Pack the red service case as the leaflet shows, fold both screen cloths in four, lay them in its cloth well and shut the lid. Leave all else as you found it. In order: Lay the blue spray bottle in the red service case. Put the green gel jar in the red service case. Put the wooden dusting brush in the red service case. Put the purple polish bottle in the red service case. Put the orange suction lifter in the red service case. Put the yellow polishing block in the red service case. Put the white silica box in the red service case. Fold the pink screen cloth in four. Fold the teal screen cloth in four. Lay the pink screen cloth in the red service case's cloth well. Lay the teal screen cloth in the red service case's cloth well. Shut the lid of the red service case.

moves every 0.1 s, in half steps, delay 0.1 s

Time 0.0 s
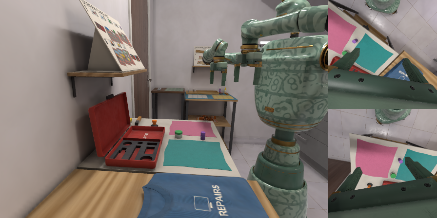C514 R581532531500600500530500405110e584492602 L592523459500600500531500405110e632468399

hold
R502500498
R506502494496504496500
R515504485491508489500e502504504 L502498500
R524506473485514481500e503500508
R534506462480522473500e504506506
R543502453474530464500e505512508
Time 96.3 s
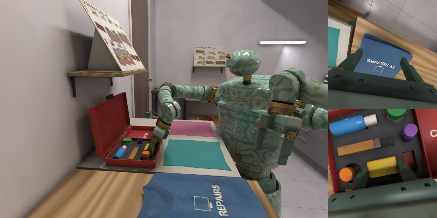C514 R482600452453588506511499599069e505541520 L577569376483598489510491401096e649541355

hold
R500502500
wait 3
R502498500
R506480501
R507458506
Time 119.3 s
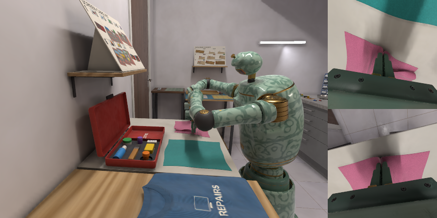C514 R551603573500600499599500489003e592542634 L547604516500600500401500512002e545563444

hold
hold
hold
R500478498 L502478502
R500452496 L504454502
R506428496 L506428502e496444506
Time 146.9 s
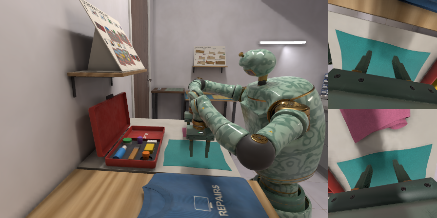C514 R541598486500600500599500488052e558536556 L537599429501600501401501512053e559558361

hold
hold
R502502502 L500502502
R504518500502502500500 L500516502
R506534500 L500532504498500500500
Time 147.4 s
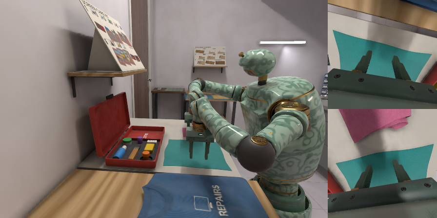C514 R542599486500600500599500488052e558536557 L537600429500600500401500512053e559559361

R506538500 L498534502
R504532500 L500526502
R502518500 L502514500
R502508500 L502506500
hold
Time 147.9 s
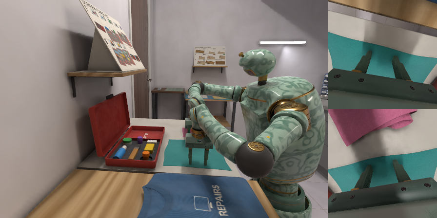C514 R542607486500600501599500487052e557541556 L537607429500600499401500512053e560564361

L500504500
hold
R500504500
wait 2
R502504500500500500494 L500502500500500502494
hold
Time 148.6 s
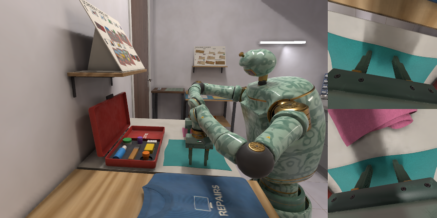C514 R542607486500600500599500487052e557542556 L537608429500600499401500512053e560564361

L500504500500500500494
R500504500500500500494 L500504500500500500494
L500502500500500500494
R500504500500500500494 L500502498502500500494
L500504498502500500494
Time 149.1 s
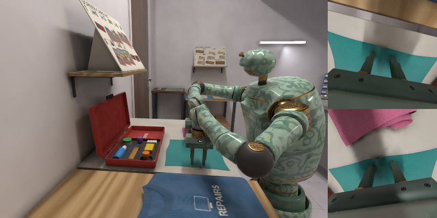C514 R542607486500600500599500487034e557542556 L537608429500600499401500512035e560564362

R500504500500500500494 L500504500500500500494
L500504500500500500494
R500504500500500500494 L500504500500500500494
L500504500500500502494
R500504500500500500494 L500504500500500502494
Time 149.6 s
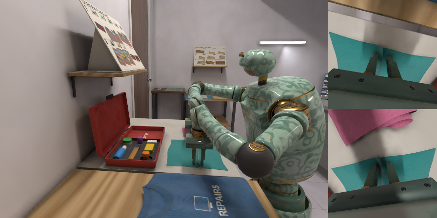C514 R542607486500600500599500487022e557542556 L537608429500600500401500512020e560564361

L500504500500500500494
R500504500500500500494 L500504500500500500494
L500504500500500500495
R502504502500500500496 L500504500500500500496
L500504500500500500497
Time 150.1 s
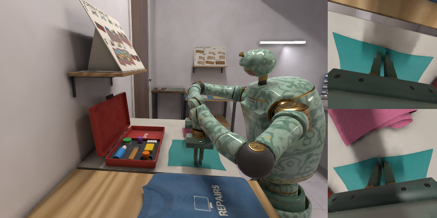C514 R542607486500600500599500487006e557542556 L537608429499600499401500512008e560564361

R500504500502500500497
L500502498500500500497
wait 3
L500502500
R502500500 L500498500500500500504
R502492500 L500492500
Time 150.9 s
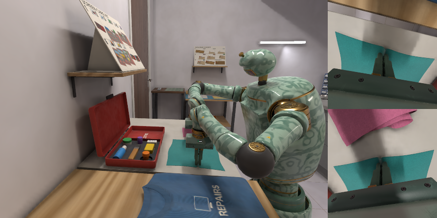C514 R542607486500600501599500487003e557541556 L537608429499600499401499512003e560564361

R500482500 L500480500
R500480502 L502478500
hold
R502498500
hold
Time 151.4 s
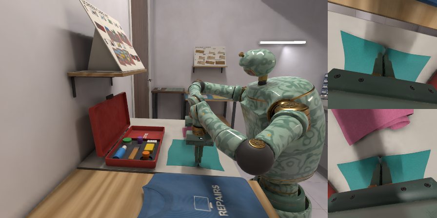C514 R542604486500600501599500487003e558539556 L537604429499600499401499512003e559561361

hold
hold
R500478498 L502478502
R500452496 L502452502
R504428498 L506428502
R510412498 L510412500
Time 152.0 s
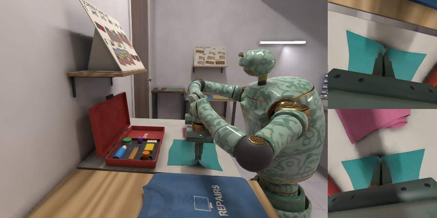C514 R542599485500600501599500487003e558536556 L537599430499600499401499512003e559558361

R518404498 L520404499
R528406499500500502500 L532408497500500500500
R550422495500498504500 L554422493502498504500
R568442494502498506500 L570440492502498506500e525456481
R566462494502500506500 L568462492500498506500e520470483
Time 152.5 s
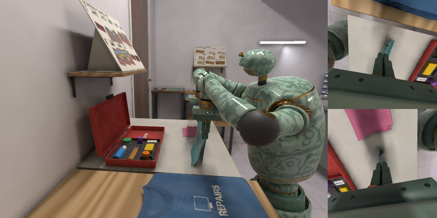C514 R550574485498600500599502488003e564518556 L544575429497600500401497512003e560539360

R550480495502500506500 L552482495500500504500
R526494499 L528494499
R508498498
L502500500
hold
